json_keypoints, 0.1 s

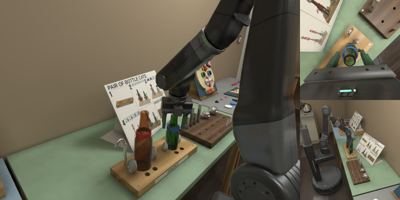R 382 -229 131, 11 -17 -98, -83 -55 0, 66. Base. Camera 124 390 483, 48 -80 -35, -85 -53 5
{"arm": {"points": [369.4, -209.4, 248.8, 418.1, -205.7, 131.1, 346.5, -253.3, 131.4]}, "base": [0.0, 0.0, 0.000]}

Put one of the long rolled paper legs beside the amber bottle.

{"arm": {"points": [368.8, -209.4, 254.7, 417.5, -205.8, 137.0, 346.0, -253.3, 137.2]}, "base": [-0.1, 0.1, 0.000]}
